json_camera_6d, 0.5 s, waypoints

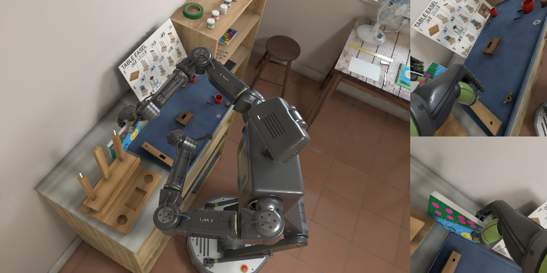R -339 -41 1348, -15 51 85, -86 -48 14, 31, tips 15 23 125, 23 68 126, 6 70 125, -10 40 66, -22 39 59. L -115 45 1386, -11 53 84, 40 80 -45, 0, tips 9 -43 120, 20 -43 122, 7 -44 66, -10 -41 59, -21 -41 53. Base. Camera 1276, 10 -53 -84
{"right": {"position": [-0.339, -0.041, 1.348], "rotation": [-0.480, 0.711, -0.515, -0.864, -0.485, 0.136], "gripper": 0.031, "thumb": [0.015, 0.023, 0.125], "index": [0.023, 0.068, 0.126], "middle": [0.006, 0.070, 0.125], "ring": [-0.010, 0.040, 0.066], "little": [-0.022, 0.039, 0.059]}, "left": {"position": [-0.115, 0.045, 1.386], "rotation": [0.912, -0.287, 0.295, 0.397, 0.799, -0.451], "gripper": 0.000, "thumb": [0.009, -0.043, 0.120], "index": [0.020, -0.043, 0.122], "middle": [0.007, -0.044, 0.066], "ring": [-0.010, -0.041, 0.059], "little": [-0.021, -0.041, 0.053]}, "base": [0.000, 0.000, 0.000]}

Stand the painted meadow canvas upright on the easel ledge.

{"right": {"position": [-0.339, -0.042, 1.348], "rotation": [-0.480, 0.710, -0.515, -0.864, -0.485, 0.136], "gripper": 0.011, "thumb": [0.015, 0.034, 0.125], "index": [0.023, 0.056, 0.126], "middle": [0.006, 0.060, 0.125], "ring": [-0.010, 0.040, 0.066], "little": [-0.021, 0.039, 0.059]}, "left": {"position": [-0.116, 0.045, 1.386], "rotation": [0.912, -0.287, 0.295, 0.397, 0.799, -0.451], "gripper": 0.000, "thumb": [0.017, -0.066, 0.108], "index": [0.026, -0.021, 0.107], "middle": [0.007, -0.044, 0.067], "ring": [-0.010, -0.042, 0.060], "little": [-0.022, -0.040, 0.054]}, "base": [0.000, 0.000, 0.000]}
